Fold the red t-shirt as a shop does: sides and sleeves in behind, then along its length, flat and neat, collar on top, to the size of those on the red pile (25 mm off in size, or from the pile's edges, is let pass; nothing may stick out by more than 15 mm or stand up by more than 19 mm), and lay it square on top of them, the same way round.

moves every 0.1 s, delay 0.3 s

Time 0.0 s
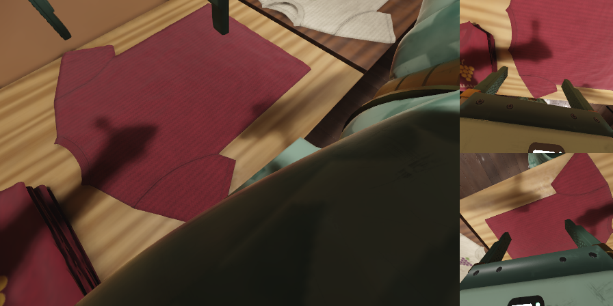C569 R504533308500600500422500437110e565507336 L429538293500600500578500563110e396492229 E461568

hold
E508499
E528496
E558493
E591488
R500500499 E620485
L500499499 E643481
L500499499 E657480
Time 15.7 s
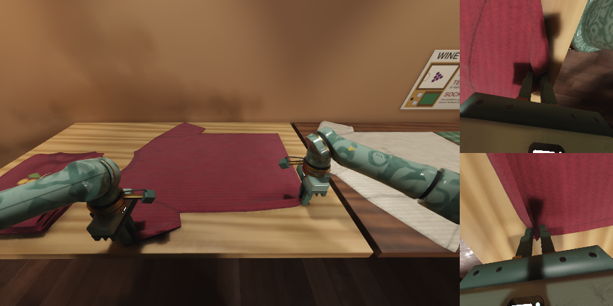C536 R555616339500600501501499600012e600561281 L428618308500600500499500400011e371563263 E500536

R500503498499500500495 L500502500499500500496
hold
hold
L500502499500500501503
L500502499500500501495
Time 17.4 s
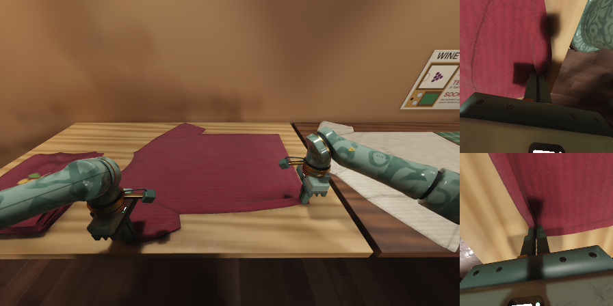C536 R555616338500600501501499600004e601561281 L428617308500600499499499400003e372563263 E500536

R500495476 L500492476492500500500
R500497470 L499493470491500501500
R500497466 L500493465490500500500
R500497464 L500495464490500500500
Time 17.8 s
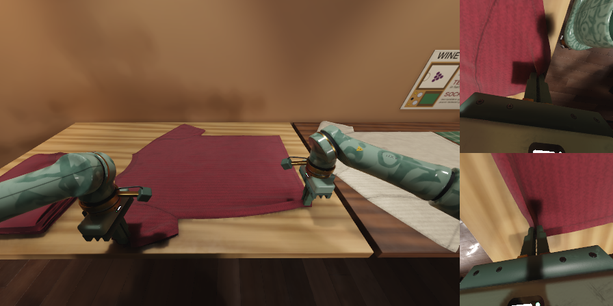C536 R555612333500600501501499600004e604559278 L428612303500600493499493400003e370560263 E500536

R500498465 L500496466490500500500
R500499467498500500500 L499497469490500500500
R500499470497500500500 L499498471491500500500
R500499473 L500499472491500500500
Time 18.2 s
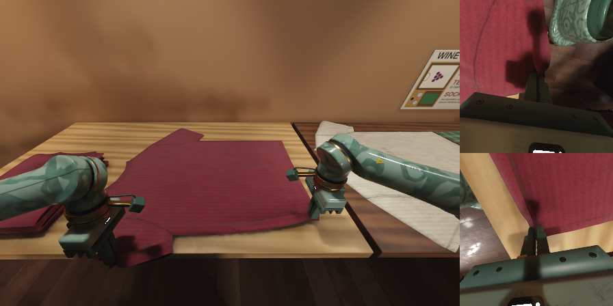C536 R555611320500600501501499600004e611559272 L427610289500598480499480402003e368557260 E500536

R500499474498500500500 L500499474491500500500
R500499474497500501500 L500499475491500500500
R500499475e506504491 L500499475491500500500
R500499477498500500500 L500499476491500501500
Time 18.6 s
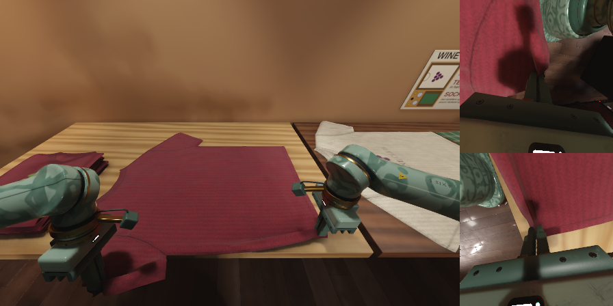C536 R555611307500600499501501600004e615559267 L427609277500595468499468405003e366555257 E500536

R500499479498500500500 L500498479491500500500
R500499487 L500498487
L500499495498500500500
hold
